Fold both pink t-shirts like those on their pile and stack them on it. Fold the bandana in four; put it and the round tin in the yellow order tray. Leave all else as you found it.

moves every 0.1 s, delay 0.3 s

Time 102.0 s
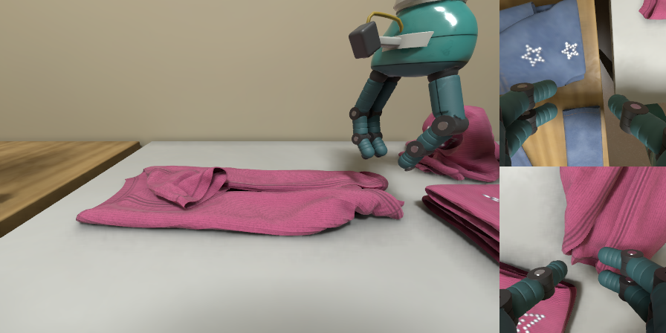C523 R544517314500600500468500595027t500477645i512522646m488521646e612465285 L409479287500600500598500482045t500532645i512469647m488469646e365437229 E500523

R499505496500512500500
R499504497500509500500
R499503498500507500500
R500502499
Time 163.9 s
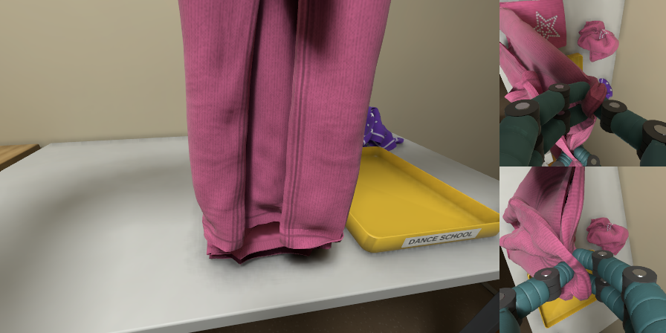C529 R518448304476583551504448586000t500485643i512499646m488500645e599431283 L490449300519581556492445583000t500513645i512499646m488499647e409424260 E491529

R499509507 L498509508
R499508510 L498508511
R499507514499500500500 L498507514
R498506517 L497506517499500500500
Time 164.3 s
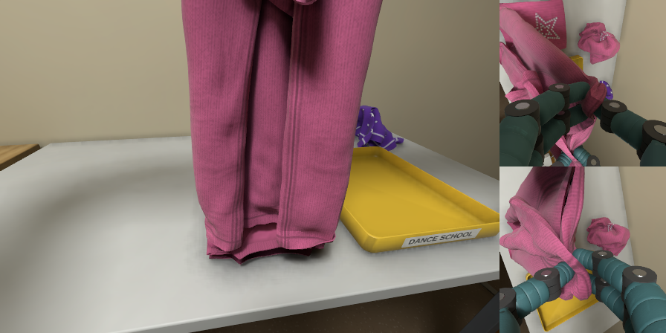C529 R517452306476583551504448586000t500485643i512499646m488500645e599433284 L490453302519581556491445583000t500513645i512499646m488499647e408426261 E491529

R497506519498500499500 L496505519498500500500
R497506520 L496505520498500500500
R498507519498500500500 L497506520498500500500
R498508518498500500500 L497508518
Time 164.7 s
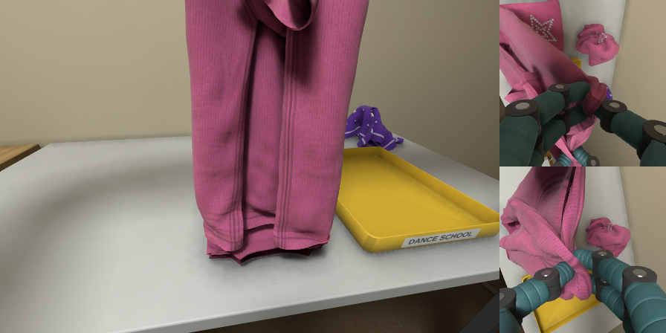C529 R517455312476583550504449586000t500485643i512499646m488500645e599436285 L489456308519581555492445583000t500513645i512499646m488499647e408429263 E491529

R498509518 L497510517499500499500
R497511516499499500500 L497511517498500499500
R498513516498500500500 L497512517
R498514516498500500500 L497513516498500500500
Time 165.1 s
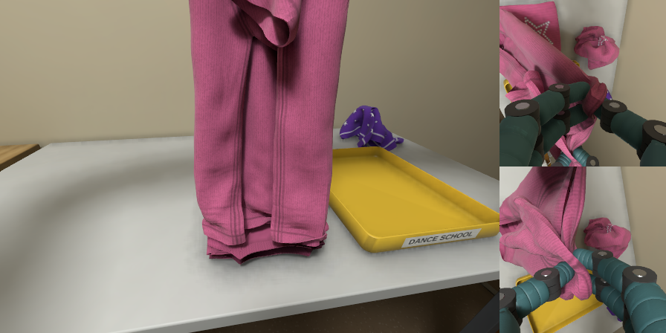C529 R515458320477585547504452588000t500485643i512499646m488500645e597439287 L488459316519583553492448585000t500513645i512499646m488499647e409432265 E491529

R498513515498500500500 L497513515
R498513514498500499500 L497513515498499500500
R498514514498500499500 L497513514498499500500
R499515514498500500500 L497514514498500500500
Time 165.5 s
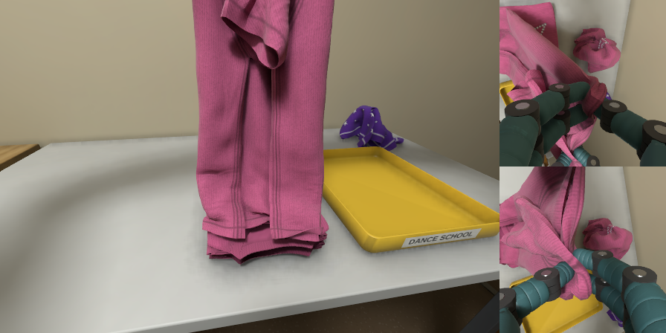C529 R514463327477586545503455589000t500485643i512499646m488500645e595442289 L487464323520584550491451587000t500513645i512499646m488499647e409436267 E491529

R499515514497500500500 L497515514497500499500e502506503
R499515513497500499500 L498515514497500499500
R498515512497500499500 L498515513497500500500
R498516513497500500500 L498516512497500500500
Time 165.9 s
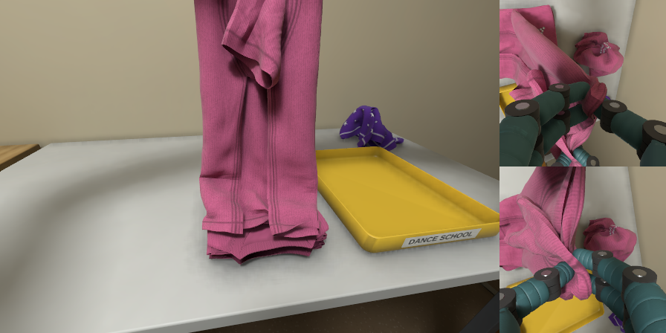C529 R513469333478588542503458590000t500485643i512499646m488500645e593446291 L486470329520586547491454588000t500513645i512499646m488499647e410440269 E491529

R499516513497500500500e496505503 L497516512497500499500
R499516512497500499500 L497516513497500499500
R498516512497500499500 L498516512497500500500
R498516512497500500500 L498516512497500500500
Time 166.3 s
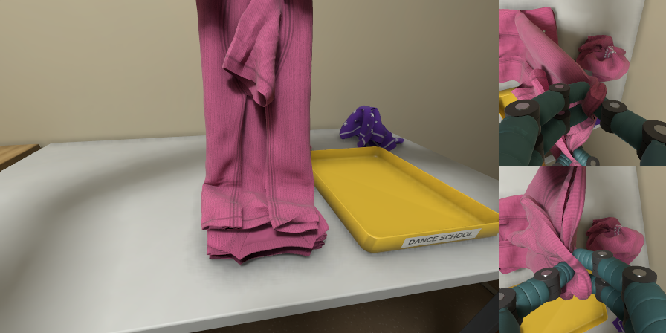C529 R512476339478590538503462592000t500485643i512499646m488500645e591449293 L485477334521588543491458590000t500513645i512499646m488499647e412443271 E491529

R499516512497500500500 L497516513497499499500
R499517512497500499500 L498516512497499499500
R499516512497500499500 L498516512497500500500
R499515511 L498514511498500500500
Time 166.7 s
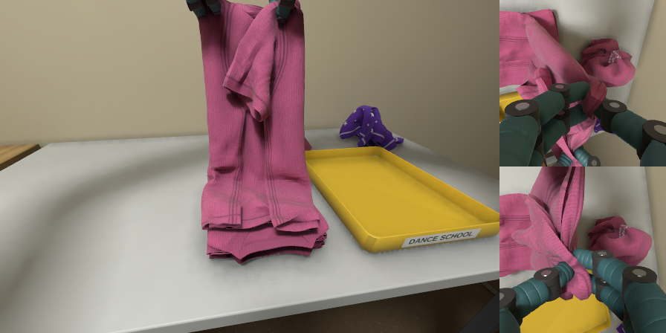C529 R511483344479592533503466594000t500485643i512499646m488500645e588451294 L484484339522590539491462592000t500513645i512499646m488499647e414447273 E491529

R499514510498500500500 L498514510498500500500
R499513509497500500500 L498513509498500500500
R499513508 L498512508498500499500
R500512507498500500500 L498510507498500499500
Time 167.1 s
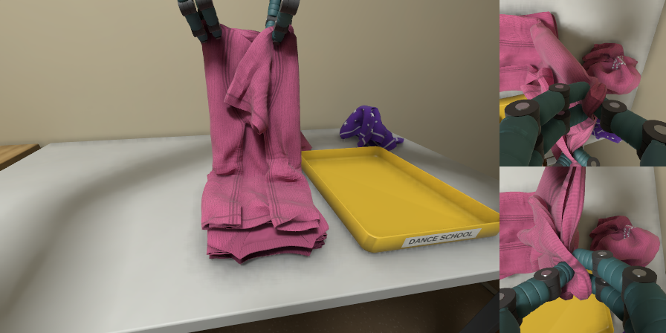C529 R511489349480593530502470595000t500485643i512498646m488500645e585455296 L483491344522591535490467594000t500513645i512499646m488499647e417451274 E491529

R500510506498500499500 L498509506498500500500
R500508506498500499500 L499508505498499500500
R500507505 L499507505
R500506504498500500500 L499506504499500500500
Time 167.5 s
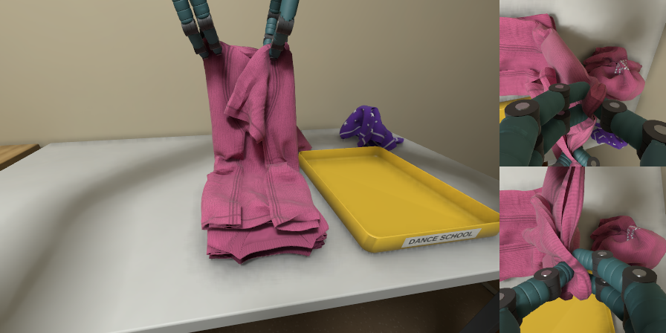C529 R510495352480594526502474596000t500485643i512498646m488500645e583458297 L483496348523592532490470595000t500513645i512499646m488499647e419454276 E491529

R500505503 L499505503499500500500
hold
hold
R501501500
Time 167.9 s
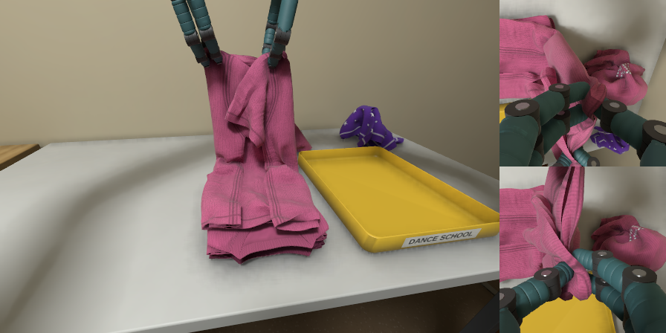C529 R510498354481595524502476597000t500485643i512498646m488500645e580459297 L482499350523593530490472595000t500513645i512499646m488499647e421455277 E491529

hold
hold
hold
hold
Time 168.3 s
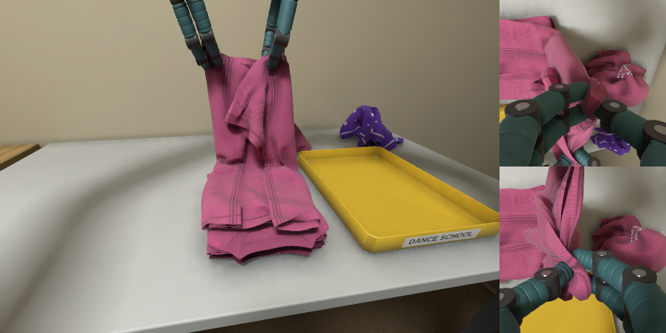C529 R510499354481595523502477597000t500485643i512498646m488500645e580459298 L482500350523593529490473596000t500513645i512499646m488499647e421456277 E491529

R500502503499500500500 L499502504499500500500
R499505506498500499500 L498504507498500499500
R499507508497500499500 L498506508497500499500
R499507508 L498507508
R499508507498500500500 L499508507498500500500
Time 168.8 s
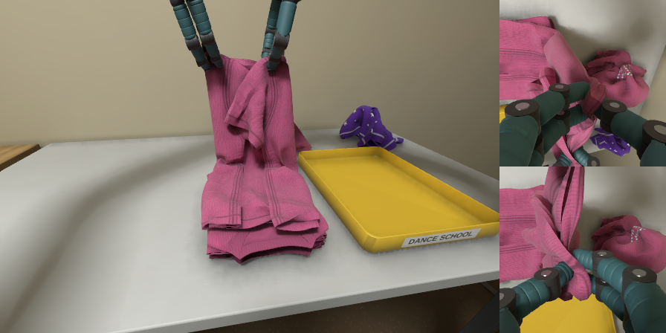C529 R510499355481596522502478597000t500485643i512498646m488500645e579460298 L482500351523593528490474596000t500513645i512499646m488499647e422456277 E491529

R500509505498499500500 L499509505498500500500
R500510502 L500510502
R501510498499500499500 L500509498499500500500
R503508491 L501507491
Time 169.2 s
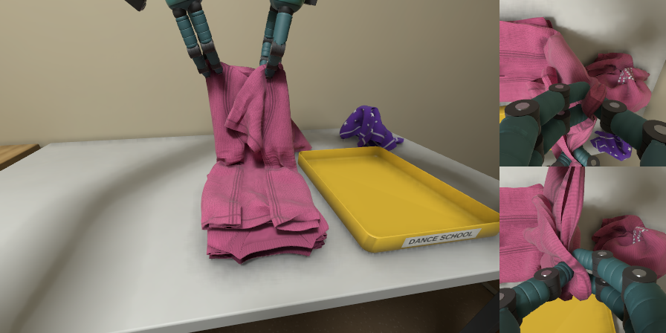C529 R509503358481596519502481598000t500485643i512498646m488500645e575461299 L482504354524594525490477597000t500513645i512499646m488499647e426457278 E491529

R504506484500500500500 L502505485
R505503481e519500495 L503503481501499500500
R504501480501500500500 L504501480502500500500
R504500479502500500500 L503500480503500500500
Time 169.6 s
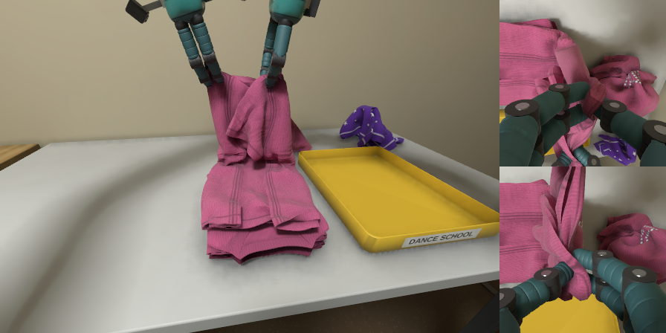C529 R510507356482597518502482598000t500485643i512498646m488500645e576463298 L482507352524594523490478597000t500513645i512499646m488499647e426459278 E491529

R504502479502500501500 L502501480503500500500
R504501479503500501500 L503501480502500500500
R504501479503500500500 L503501480502500501500
R504503480502500500500 L503503480503499501500
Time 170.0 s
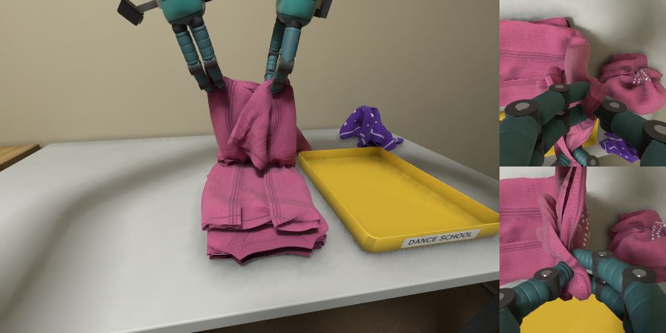C529 R511508348481596521502479598000t500485643i512498646m488500645e584463297 L484508343524593527490475596000t500513645i512499646m488499647e418460276 E491529

R504505481502500501500 L502505481503499500500
R504507481502500501500 L502507481503500500500
R504508481503500500500 L503508481
R504510481503499500500 L503509482502500501500
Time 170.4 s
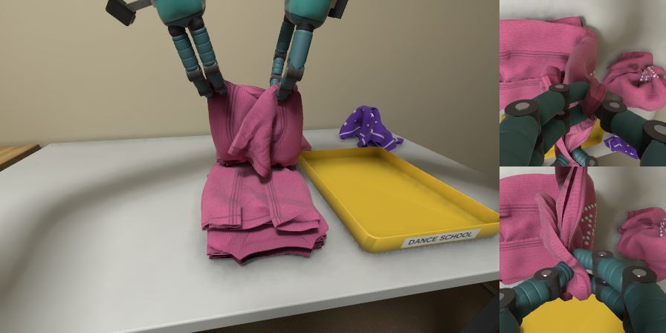C529 R513509339481595525502475597000t500485643i512499646m488500645e591464294 L486510335523592531490471595000t500513645i512499646m488499647e413460274 E491529

R503511481502499500500 L502510482503500501500
R503511482502500500500e510502495 L502511483503500500500
R503511484503500501500e510501495 L502511484503499500500
R503512484503500501500 L502512484503499500500
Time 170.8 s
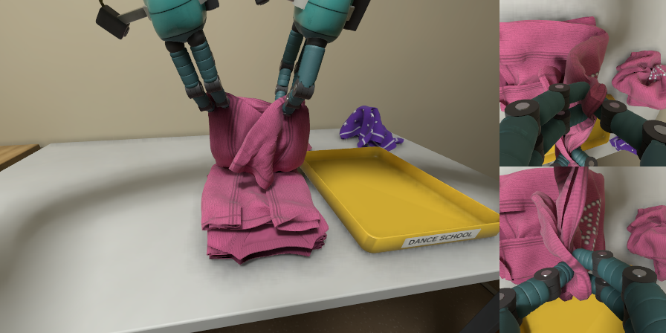C529 R514512331480593529502471596000t500485643i512499646m488500645e596466292 L487513327523591534491467594000t500513645i512499646m488499647e409461272 E491529

R504514484502500500500 L502514485503500501500
R504515485503500500500 L502514486503500501500
R503516486503500500500 L502515486503500500500
R503517487502500500500 L502516487503500500500
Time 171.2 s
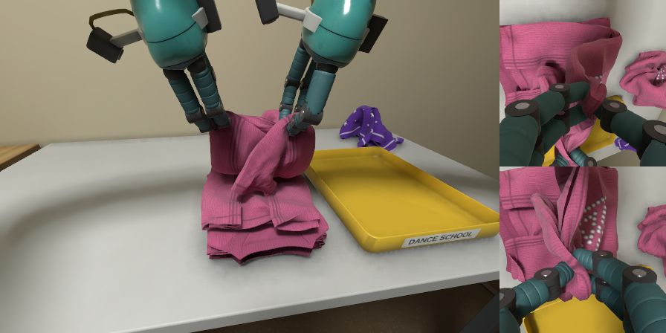C529 R515517324479592533503467594000t500485643i512499646m488500645e600467290 L488518320522590539490463592000t500513645i512499646m488499647e406463271 E491529

R503517488502500500500 L501517489503500501500
R502517490503500501500 L501518490503500501500
R502516491503500501500 L501516491e500508499
R502516492502500500500 L501516492502499500500e501507499
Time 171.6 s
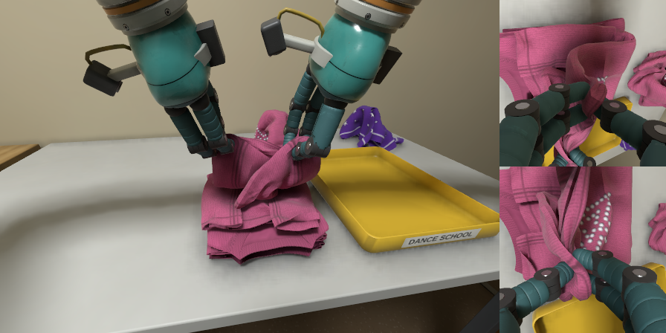C529 R517524318479590537503463593000t500485643i512499646m488500645e603471288 L489525314522588543491458590000t500513645i512499646m488499647e405467270 E491529

R501515493502500500500 L501514494503499500500e501509499
R501514494 L500514495
R501513495501499500500 L499512496501500501500
R501511497502499500500 L500510497502500501500
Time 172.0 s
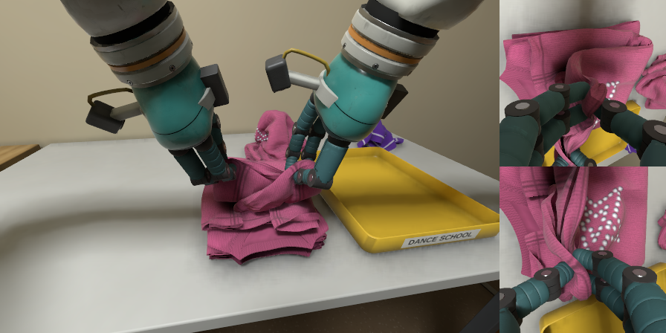C529 R517531315478589541503459591000t500485643i512499646m488500645e605476287 L490532310521586546491455589000t500513645i512499646m488499647e405472270 E491529

R501510497 L500509497
R501509497 L499508498
R500507498 L499506499501500500500
hold
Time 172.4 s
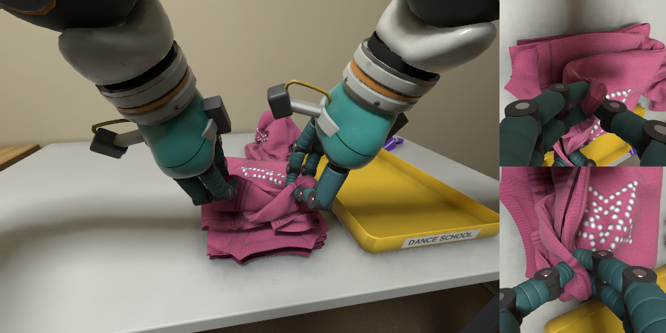C529 R518536313477588543503457590000t500485643i512499646m488500645e605480286 L490537309520585548491453588000t500513645i512499646m488499647e406476269 E491529

L500501500
hold
hold
R501501500 L499500500500499500500
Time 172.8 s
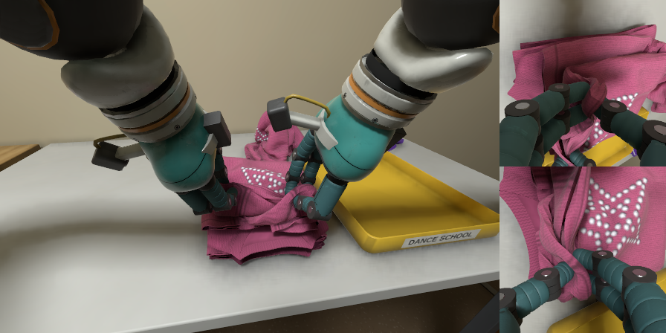C529 R517538313477588543503457590000t500485643i512499646m488500645e605482285 L490539308521585548492452587000t500513645i512499646m488499647e406478269 E491529

R501501499500501500500 L499500499499499500500
R501501499499501499500 L499501498498499500500
R501501498497500499500 L499500499498499500500
R501501498496500499500 L500500499497500499500
R501501498496500499500 L500501498496500499500
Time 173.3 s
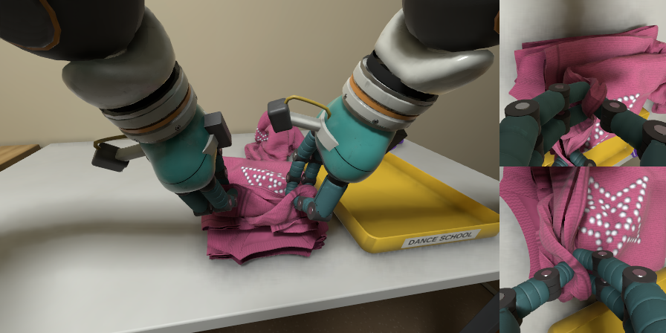C529 R518539312478588543504457590000t500485643i512499646m488500645e605482285 L490539308520585548491453588000t500513645i512499646m488499647e406478269 E491529

R501501498495500499500 L499501498495499500500
R501501498495500499500 L499501498495499500500
R501502497495500499500 L500501498495500499500
R501502497495499499500 L500501497495500499500
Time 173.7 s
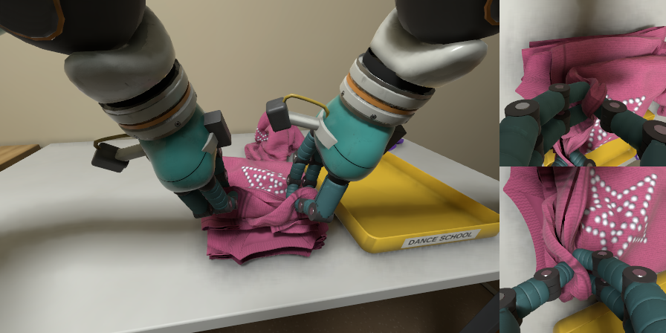C529 R518539311479590538503462592000t500485643i512499646m488500645e605481286 L490540307521588543490458590000t500513645i512499646m488499647e406478269 E491529

R501501497495499499500 L500501497495500499500
R501501498495500499500 L500501498495500499500
R501502498495500499500 L499501498495500499500
R501501497495500499500 L499501498496499500500
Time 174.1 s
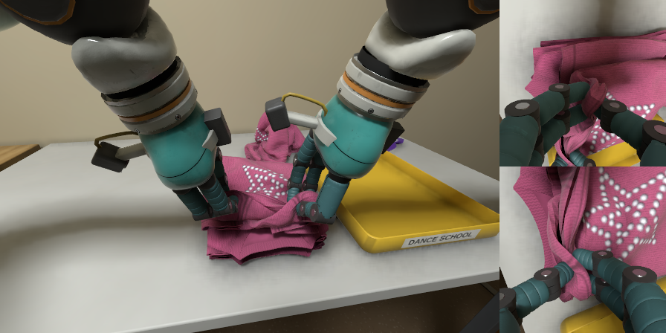C529 R518540310480593531502468595000t500485643i512499646m488500645e604481286 L491541306522590537490464593000t500513645i512499646m488499647e406477269 E491529

R501501497495500499500 L500501498496499500500
R501501497495500499500 L500501498495500499500e500496501
R501502497495500500500 L499501498495500499500
R500502498495500500500 L499501498495500500500
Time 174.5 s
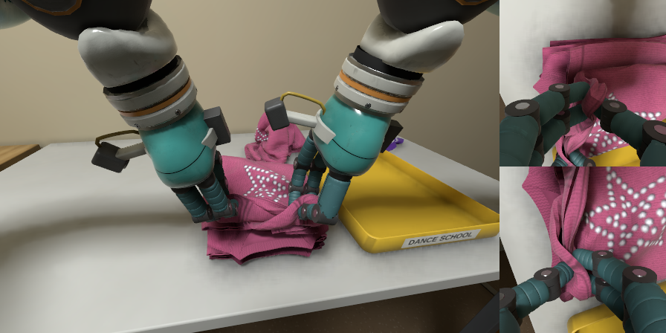C529 R518540309481595525503475597000t500485643i512499646m488500645e604480287 L491541304523592531489471595000t500513645i512499646m488499647e406477269 E491529

R501501498496500499500 L500501498496500500500
R501501498497499499500 L500500499497500499500
R501501498497499499500 L500500499497499499500
hold
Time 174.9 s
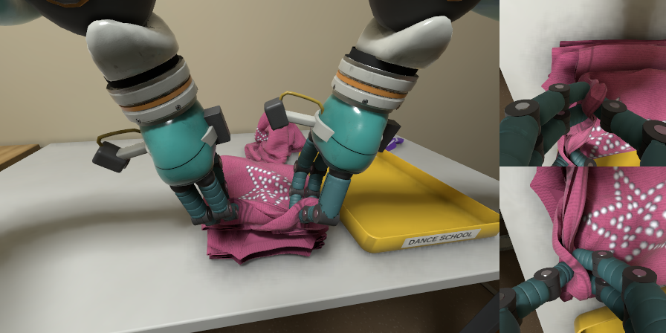C529 R518541308481596518503482598000t500485643i512499646m488500645e603480287 L491542303524594524490478597000t500513645i512499646m488499647e406476270 E491529

L500500499499500500500
R501501499499500500500
L499500500
hold
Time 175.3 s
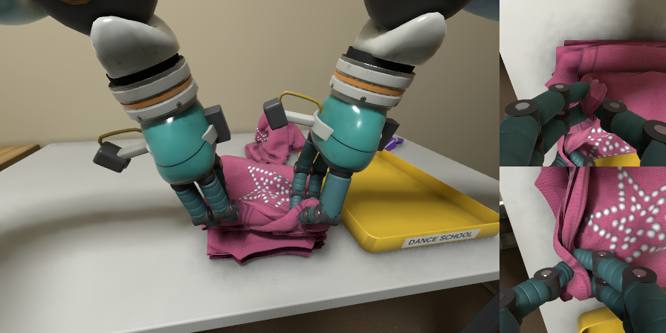C529 R519541307482597516502484599000t500485643i512499646m488500645e603480287 L491542303524595522489481597000t500513645i512499646m488499647e406476270 E491529

hold
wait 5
R499497502e498494502 L500496503
R498492504499500499500 L500491505
R498487507 L499487508
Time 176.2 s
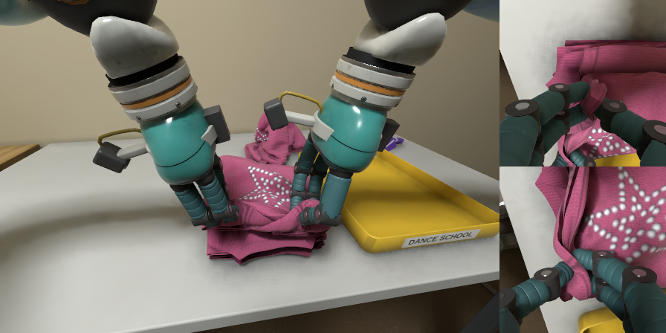C529 R519541307482597515502485599000t500485643i512499646m488500645e603480287 L491542303525595521489481598000t500513645i512499646m488499647e406476270 E491529

R498484510 L498484510
R498481514 L497480513
R498479516 L497478516
R497478518 L496478519
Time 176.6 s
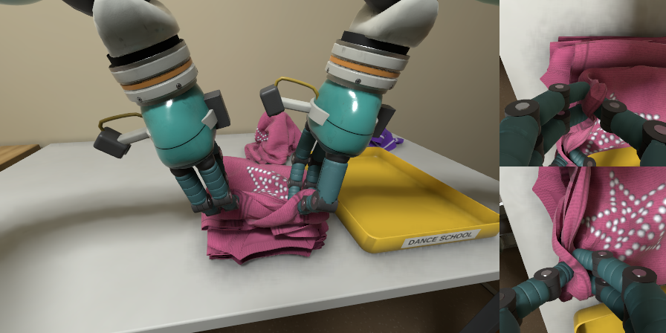C529 R518537309482597514502486599000t500485643i512498646m488500645e602478288 L491538305525595521489481598000t500513645i512499646m488499647e406475270 E491529

R496477521 L496476521
R496478523 L496477521
R496478524 L496477523
R496478525 L496479524
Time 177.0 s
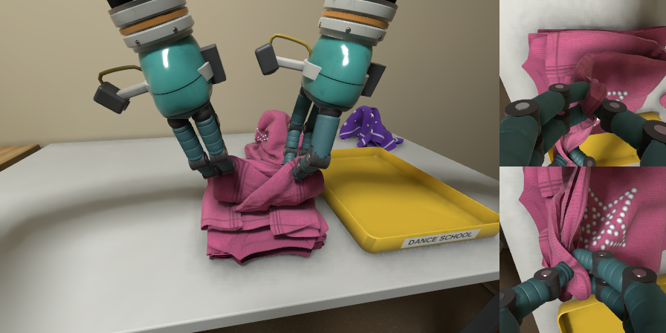C529 R516528316482597514502486599000t500485643i512498646m488500645e600473290 L489529312525595521489481598000t500513645i512499646m488499647e407470271 E491529

R496480525 L495480525
R496483527 L495482526500500500500
R495486528 L495485528
R496489529 L495489529
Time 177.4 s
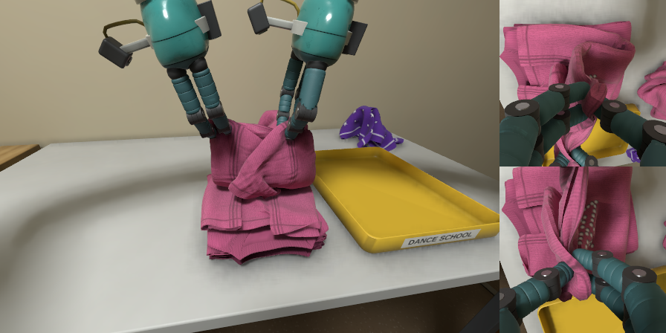C529 R515518327482597514502486599000t500485643i512498646m488500645e595469292 L488519323525595521489481598000t500513645i512499646m488499647e409465272 E491529

R496492530 L495492529500500500500
R496494531 L495493530
R495495531 L495494531
R495497530e479494506 L496496530
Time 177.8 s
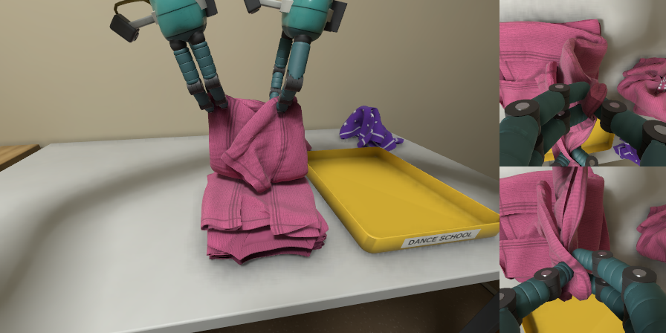C529 R513512339482597514502486599000t500485643i512498646m488500645e588466295 L485514335525595521489481598000t500513645i512499646m488499647e414462274 E491529

R496499528 L496498527
R497500525 L496500523t500474485i500520488m500522487
R498501521 L497501520t500477488i500518490m500520489
R498502516 L497502515t500482492i500514493m500515492
